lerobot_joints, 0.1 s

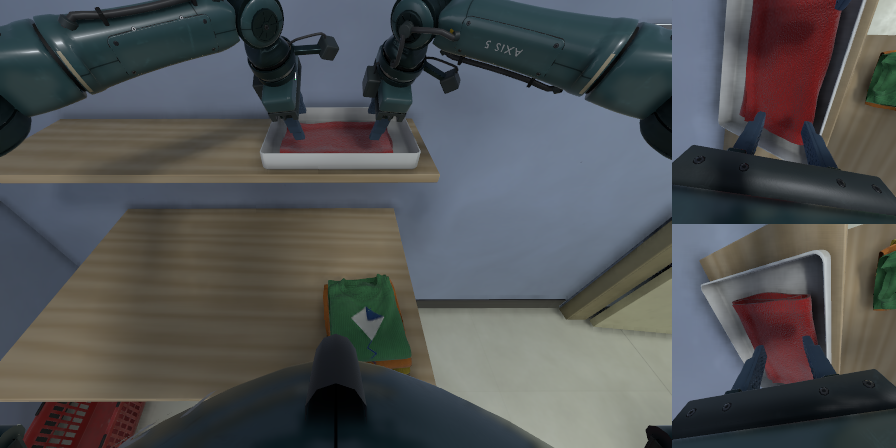R joints 104 24 -92 77 -97 73 -37, 627 -78 1207, 48 14 -86, -87 -1 -49, 51. L joints 105 23 -92 77 84 -73 -37, 624 73 1209, 48 -15 -86, -87 1 -49, 51. Torso joints 501. Base. Head 0 45. Camera 110 0 1432, 71 0 -71, 0 -100 0
{"right_j1.pos": 104.0, "right_j2.pos": 23.6, "right_j3.pos": -91.5, "right_j4.pos": 76.5, "right_j5.pos": -96.9, "right_j6.pos": 73.0, "right_j7.pos": -37.4, "right_grip.pos": 47, "left_j1.pos": 104.6, "left_j2.pos": 23.3, "left_j3.pos": -92.0, "left_j4.pos": 76.8, "left_j5.pos": 83.7, "left_j6.pos": -72.6, "left_j7.pos": -36.9, "left_grip.pos": 46, "t1.pos": 501.4, "forward.pos": 0.0, "left.pos": 0.0, "turn_left.pos": 0.0, "pan.pos": 0.0, "tilt.pos": 45.0}

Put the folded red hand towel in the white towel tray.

{"right_j1.pos": 105.5, "right_j2.pos": 24.0, "right_j3.pos": -90.8, "right_j4.pos": 77.4, "right_j5.pos": -96.1, "right_j6.pos": 74.5, "right_j7.pos": -37.1, "right_grip.pos": 47, "left_j1.pos": 106.0, "left_j2.pos": 23.8, "left_j3.pos": -91.3, "left_j4.pos": 77.8, "left_j5.pos": 84.5, "left_j6.pos": -74.1, "left_j7.pos": -36.7, "left_grip.pos": 46, "t1.pos": 500.9, "forward.pos": -0.1, "left.pos": 0.1, "turn_left.pos": 0.0, "pan.pos": 0.0, "tilt.pos": 45.0}
